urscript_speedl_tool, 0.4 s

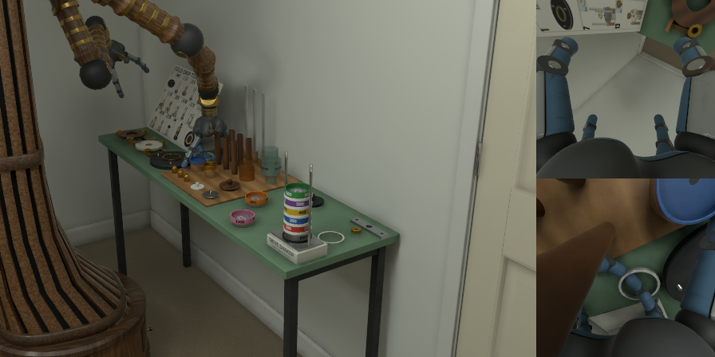R -219 950 2546, 1 100 -2, -79 2 61, 9, tips 0 -14 163, 146 0 157, 0 14 163, -146 0 157. L -619 705 2907, 19 82 54, 12 53 -84, 195, tips 0 110 179, 110 0 179, 0 -110 179, -110 0 179. Base. Camera 951, 0 37 93, 100 0 0

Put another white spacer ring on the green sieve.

speedl(in_tool([0.000, -0.001, 0.000, 0.00, 0.00, 0.00]), a=5) # right
rq_move(255) # right
set_thumb([0.000, 0.011, -0.001]) # right
set_index([0.000, 0.000, 0.000]) # right
set_middle([0.000, -0.013, 0.001]) # right
set_ring([0.000, 0.000, 0.000]) # right
speedl(in_tool([0.000, 0.000, 0.000, 0.00, 0.00, 0.00]), a=5) # left
rq_move(0) # left
set_thumb([0.000, 0.000, 0.000]) # left
set_index([0.000, 0.000, 0.000]) # left
set_middle([0.000, 0.000, 0.000]) # left
set_ring([0.000, 0.000, 0.000]) # left
set_base([0.000, 0.000, 0.000])
